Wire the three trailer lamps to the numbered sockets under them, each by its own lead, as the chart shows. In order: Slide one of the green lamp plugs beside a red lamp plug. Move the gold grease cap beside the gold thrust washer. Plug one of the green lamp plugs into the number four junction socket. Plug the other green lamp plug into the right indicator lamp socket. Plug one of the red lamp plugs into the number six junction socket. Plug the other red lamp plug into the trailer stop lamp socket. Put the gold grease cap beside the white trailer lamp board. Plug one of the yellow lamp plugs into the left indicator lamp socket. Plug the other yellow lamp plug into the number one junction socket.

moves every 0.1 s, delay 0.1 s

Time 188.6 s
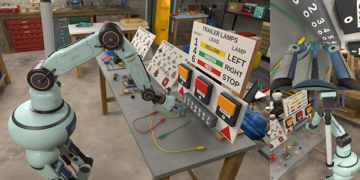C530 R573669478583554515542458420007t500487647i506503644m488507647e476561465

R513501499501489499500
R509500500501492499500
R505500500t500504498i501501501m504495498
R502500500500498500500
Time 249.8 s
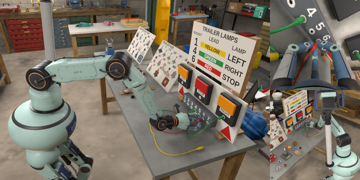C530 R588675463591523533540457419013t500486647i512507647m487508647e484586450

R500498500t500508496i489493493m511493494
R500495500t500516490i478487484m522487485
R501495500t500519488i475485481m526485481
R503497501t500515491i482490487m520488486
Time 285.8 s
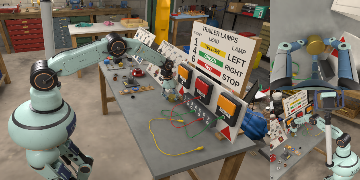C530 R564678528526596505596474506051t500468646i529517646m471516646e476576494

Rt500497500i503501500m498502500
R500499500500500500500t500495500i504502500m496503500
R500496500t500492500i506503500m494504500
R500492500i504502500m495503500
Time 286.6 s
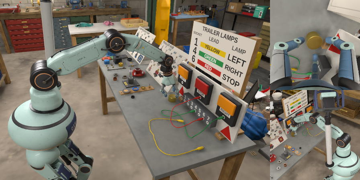C530 R562669527526596505596474507066t500459646i536520647m465521647e474569493

R489486496
R496495498
hold
hold
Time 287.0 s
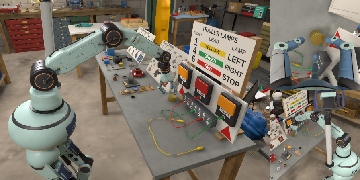C530 R559665526526596504596474507066t500459646i536520647m465521647e472563492

R489498493504505499500t500504500i496498500m504497500
R477496485509512498500t500512500i490494500m510494500
R468496475514520495500i490494500m510494500
R465499467516524493500t500512500i490494500m510494500
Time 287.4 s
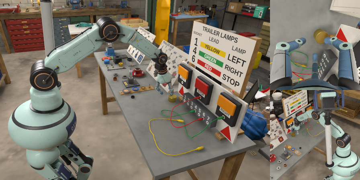C530 R551664520532594512594470487050t500468646i529516647m472517647e466551487

R469501466512518492500t500512500i489494500m510494500
R475503469507510491500t500503500i497499500m502498500
R478505473505507490500t500504499i494497498m506496498
R477507469506509489500t500504500i496498500m504498500
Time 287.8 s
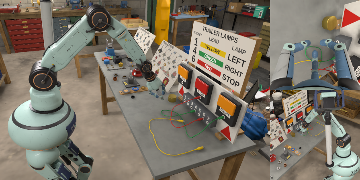C530 R540664507547586517584461463033t500476646i521512646m479512646e459540479

R474510460508514486500t500504499i496497499m504498499
R476512456511521485500t500506498i492495497m507496497
R480514460514525486500t500501500i498499500m502499500
R485515466514525486500t500502500i497499499m503498499
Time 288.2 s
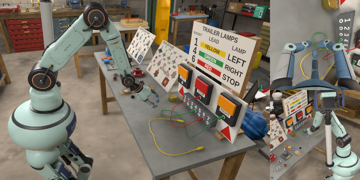C530 R529669489569572513560454434019t500482645i514508644m485509644e460540474

R492516472512522487500t500505499i494497498m506497498
R498515480509517489500t500498501i502501501m498501501
R502513487506512491500t500501500i498499500m502499500
R502509494503507494500t500497502i505502503m496502503
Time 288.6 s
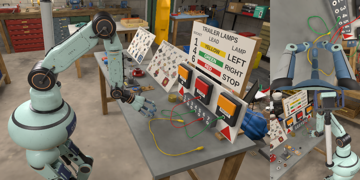C530 R528674480581558503533458415018t500482646i514508645m486508645e469551474

R501504498501503497500
hold
Rt500499500
Ri500501500
R502500500
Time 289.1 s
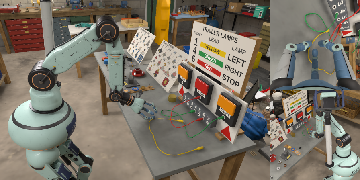C530 R528675479583556502530458414022t500481647i517509647m484509647e470553475

R504501500
R505502500500501500500
R505502500
R505502500
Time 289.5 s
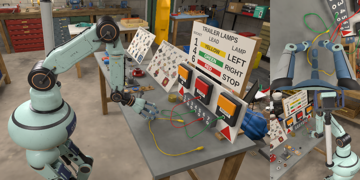C530 R530676479583556501529458414022t500481647i516510647m484509647e471553475

R505502500
R506502500500501500500
R506501499
R505502500
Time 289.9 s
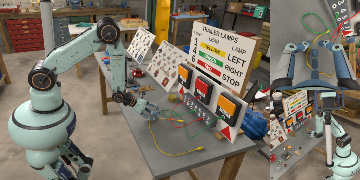C530 R533677479583556500528458414022t500481647i516510647m484509647e471554475

R505503500
R505503500
R504503499
R503504499
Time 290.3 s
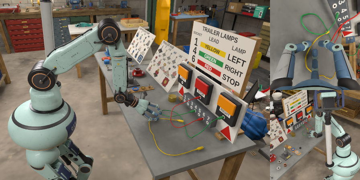C530 R535678479583556500528458414022t500481647i516510647m484509647e472556475

R502505500
R501505500
R500505500
R500500500
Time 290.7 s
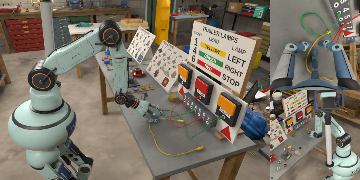C530 R535680479583556500528458414021t500482646i516510647m484510647e473558475

Rm499500500
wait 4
R500502500t500504501i496497500m504497500
R500503500t500504500
R500503500t500504500i496497500m504497500
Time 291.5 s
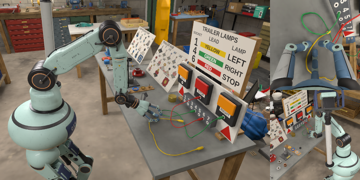C530 R535680479583556500528458414018t500484646i515509647m485509647e473558475

Rt500505500i495497500m504497500
Ri495497500m504497500
Rt500504501i495497500m504497500
R500501500t500504500i495497500m504497500
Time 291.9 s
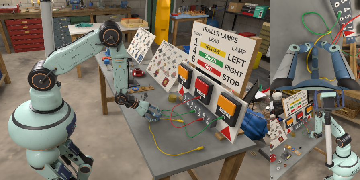C530 R535680479583556500528458414007t500489646i510505647m490506647e473558475

R499501500t500505500i495497500m505497500
R494500499500502500500t500505500i495497500m505497500
R488500499500503500500t500505500i494497499m505497500
R482500500500505500500t500506499i493496498m507496499
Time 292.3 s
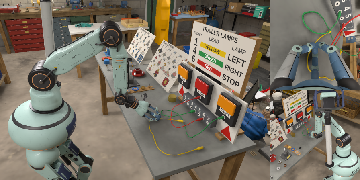C530 R533681478583556499527458413000t500493648i507504649m493504648e473558476

R477500501500507500500t500504498i494497497m505497497
R472500502500509500500t500508496i489493494m510494494
R468500504500510500500t500511494i485491491m513492491
R465500507500512500500
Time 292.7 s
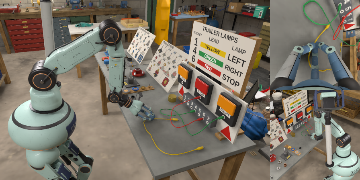C530 R523680479582556490517458411000t500494648i506504649m494503648e471557484

R463500510500514500500
R464500514500515500500t500510495
R466500518500515500500
R469500523500515500500
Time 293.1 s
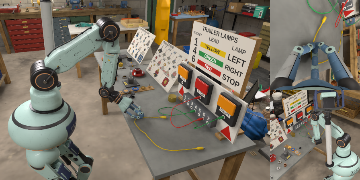C530 R507680483578556473499459409000t500494648i506504649m494503648e464558501

R473501526500514500500
R477501527500511501500
R482500527500508501500
R486500524500505500500
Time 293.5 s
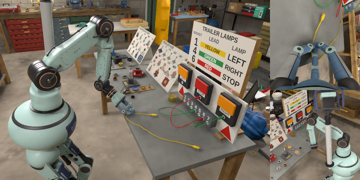C530 R495680493572556460482458411000t500494648i506504649m494503648e454557515

R489501521
R492501517
R495500512
R498500507
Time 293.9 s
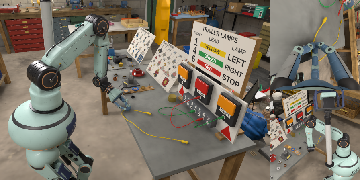C530 R491680502571555457479458412000t500494648i506504649m494504648e449558521

hold
hold
hold
R500499500t500508496i488493493m511493494
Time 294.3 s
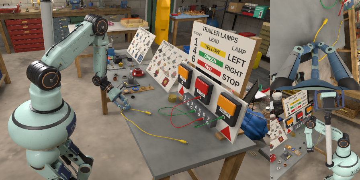C530 R490680503571556457480458411000t500494648i506504649m494504648e449558521

R500498500t500499497i497498495m502498496
R500497500t500489499i508504497m492504498
R500496500t500489499i511506498m489506498
R500493500t500489500
